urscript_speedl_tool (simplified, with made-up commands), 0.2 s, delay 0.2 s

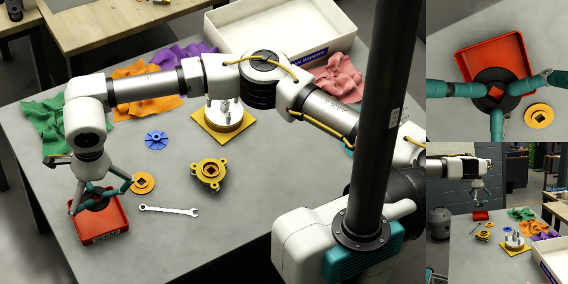R -181 1385 791, 0 100 0, 40 0 91, 27, tips 0 -19 166, 18 10 167, -17 9 167. Base. Camera 1468, 5 82 57, 100 -6 0

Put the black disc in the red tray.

speedl(in_tool([0.000, 0.003, 0.041, 0.00, 0.00, -0.05]), a=5)
rq_move(238)
set_thumb([0.000, 0.000, 0.000])
set_index([0.000, 0.000, 0.000])
set_middle([0.000, 0.000, 0.000])
set_base([0.000, 0.000, 0.00])
